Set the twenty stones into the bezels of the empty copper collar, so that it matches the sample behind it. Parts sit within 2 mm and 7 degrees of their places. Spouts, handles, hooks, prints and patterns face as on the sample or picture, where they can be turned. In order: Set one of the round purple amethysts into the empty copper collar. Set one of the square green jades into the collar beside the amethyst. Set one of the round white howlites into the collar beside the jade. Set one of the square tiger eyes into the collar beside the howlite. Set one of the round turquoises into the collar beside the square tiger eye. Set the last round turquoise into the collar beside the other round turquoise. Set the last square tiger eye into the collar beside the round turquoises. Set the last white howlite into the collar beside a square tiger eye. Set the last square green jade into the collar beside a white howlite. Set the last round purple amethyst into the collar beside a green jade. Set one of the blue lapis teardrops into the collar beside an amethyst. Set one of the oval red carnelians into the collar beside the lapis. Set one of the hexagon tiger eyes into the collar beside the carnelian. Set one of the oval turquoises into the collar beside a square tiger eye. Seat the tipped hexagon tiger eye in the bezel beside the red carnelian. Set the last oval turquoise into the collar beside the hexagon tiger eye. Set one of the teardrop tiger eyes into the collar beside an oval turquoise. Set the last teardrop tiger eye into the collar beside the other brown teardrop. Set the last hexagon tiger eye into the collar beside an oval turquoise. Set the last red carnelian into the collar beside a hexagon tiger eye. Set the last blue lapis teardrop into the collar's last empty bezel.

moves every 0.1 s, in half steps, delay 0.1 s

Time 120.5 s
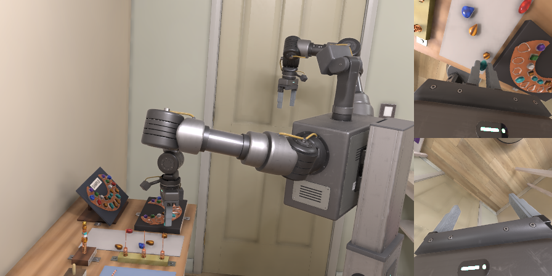C514 R599574740500600500438500421110e651508704 L481655581500600499475500597014e479562523

L508500617502482501500
L506500621502482501500
L504500620501482498500
L505502618500482500500
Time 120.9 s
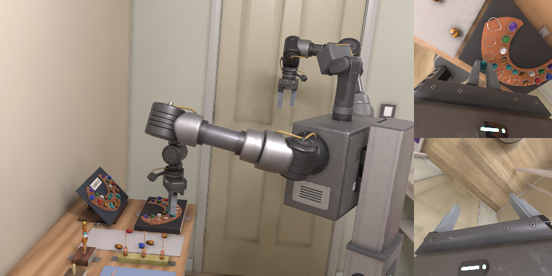C514 R599574740500600500438500421110e651508704 L483655605500600500463500593014e478562547

L505504614500482500500
L506506603502484501500
L503508586502488501500e527506582
L503512559502492501500
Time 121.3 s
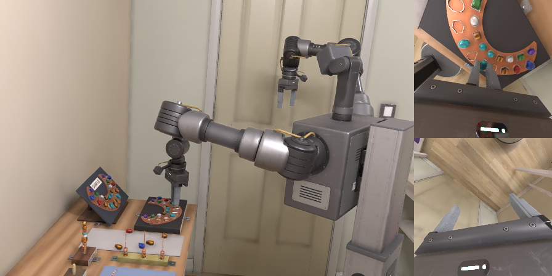C514 R599574740500600500438500421110e651508704 L484656627501600500452501588014e483564568

L501512536
L502514514500498500500
L500512504500498500500
L498508499
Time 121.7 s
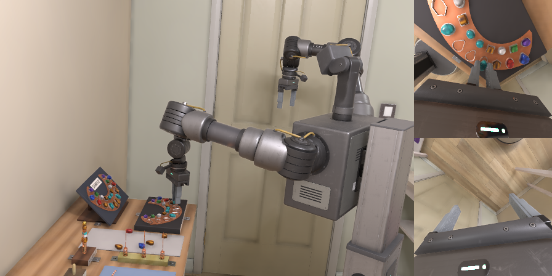C514 R599574740500600500438500421110e651508704 L484658634500600500450501587014e486565577

L498504499
hold
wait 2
L500502500
L500506500500502500500
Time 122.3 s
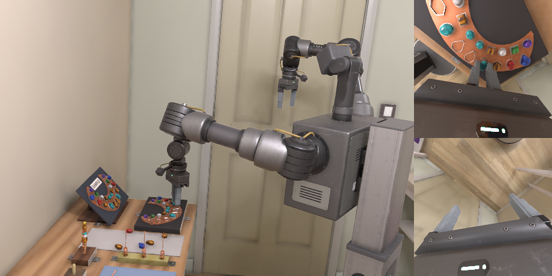C514 R599574740500600500438500421110e651508704 L484659634500600500450500586014e486566577

L500508500
L500510500
L500510500
L500510500
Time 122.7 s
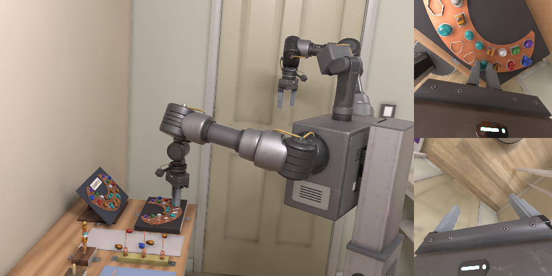C514 R599574740500600500438500421110e651508704 L484660634500600500450500587014e486567578

hold
hold
L500504500500500500510
L501504498500500500504
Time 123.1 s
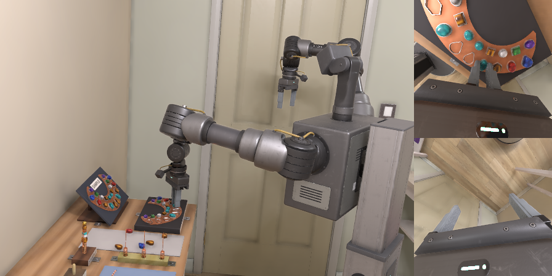C514 R599574740500600500438500421110e651508704 L484661634500600500450500587014e486568578

L501502498
L499498502
L499488502
L500478500
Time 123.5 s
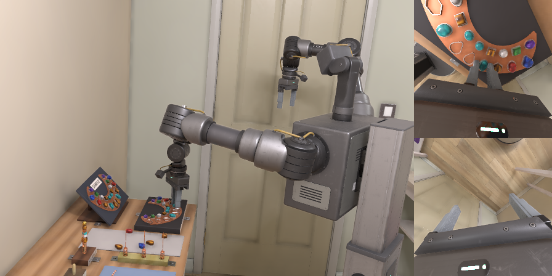C514 R599574740500600500438500421110e651508704 L484661634500600500450500587018e486568578

L493472483500504500509
L481476457500514500500
L462482426500524500500
L449490398500534500500
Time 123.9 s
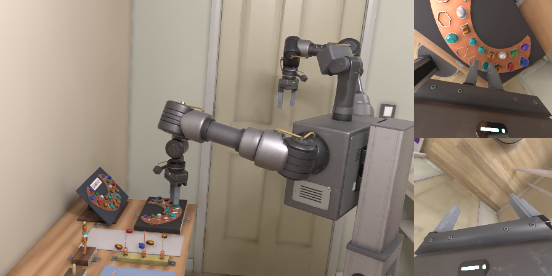C514 R600575740500600500438500421110e651508704 L482656629500600500456500590027e485565574

L443494384500538500500
L442498381500540500500e480484390
L442500381500540500500e487484394
L442498381500540500500
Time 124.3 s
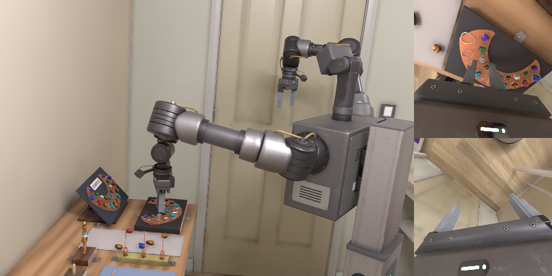C514 R599574740500600500438500421110e651508704 L470656606500600500480500598027e479562553

L441498378500542500500
L442500381500542500500
L440502380500540500500
L441506378499540502500e509516409
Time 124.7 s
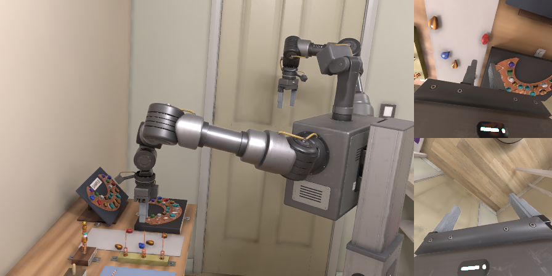C514 R599574740500600500438500421110e651508704 L459655582500600501509499600027e478560532

L446512387499538502500
L452520401498534499500
L463524424498526499500e507524459
L476526453499518502500e503530470
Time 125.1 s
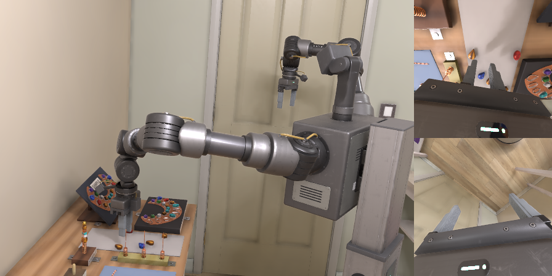C514 R599574740500600500438500421110e651508704 L448658561501600500532500595027e480564516

L488522474499510502500e502522483
L496514489
L499506497
hold
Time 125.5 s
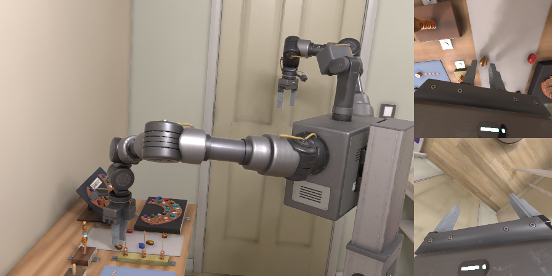C514 R599574740500600500438500421110e651508704 L446662556500600500538500592027e481568512

hold
hold
L500508500
L502516501
L502520501
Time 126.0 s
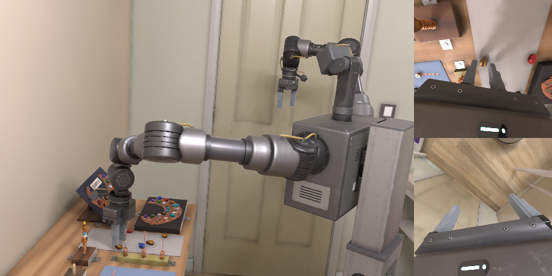C514 R599574740500600500438500421110e651508703 L446663556500600500538500592027e481568513

L500516500
L500510500
L500504500
hold
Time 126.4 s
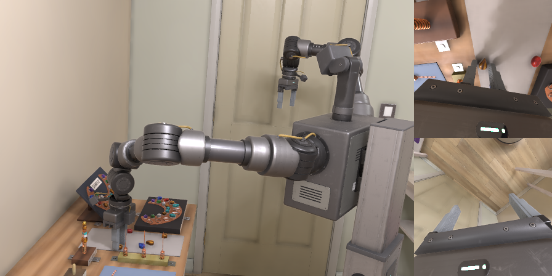C514 R599574740500600500438500421110e651508703 L446666556500600500538500592027e480570513

L500500500500498500473
hold
hold
hold
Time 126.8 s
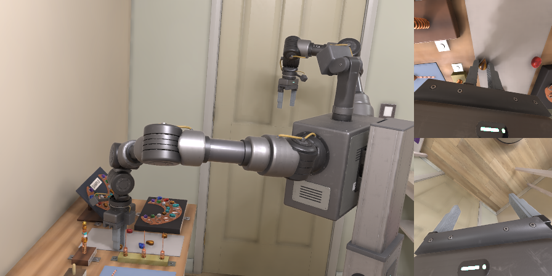C514 R599574740500600500438500421110e651508703 L446666556500600500537500593018e480570513

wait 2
L500482500
L503464504
L515452525502496501500
L531452551500490500500
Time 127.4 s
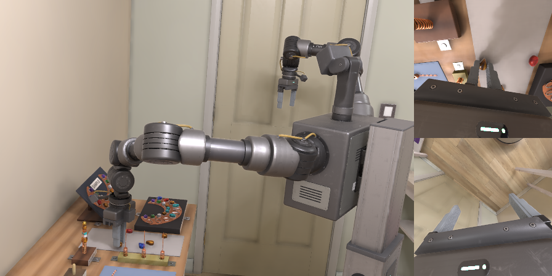C514 R599574740500600500438500421110e651508703 L446663556500600500537500593017e481568513

L548460581500484500500
L557474598498480499500e489480559
L563486608501480498500e488486576
L562494610501480498500e490490582
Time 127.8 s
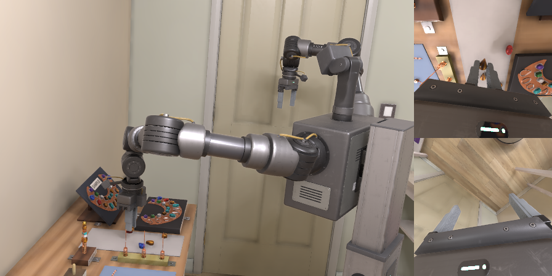C514 R599574740500600500438500421110e651508703 L454655570499600500528500596017e480564519

L563498608501478498500
L562500606500478500500
L562500606500478500500
L562500610500478500500
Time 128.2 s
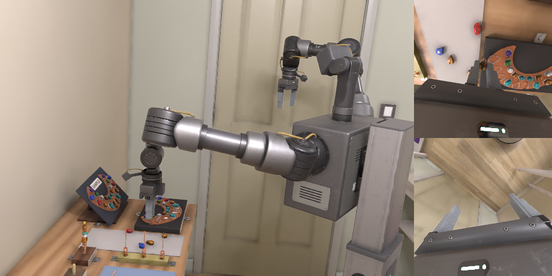C514 R599574740500600500438500421110e650508703 L467654592500600500514500599017e478563536

L563500608501478498500e511492605
L561502607502478501500e519484607
L556506596502480501500e522490597
L547510578500484500500
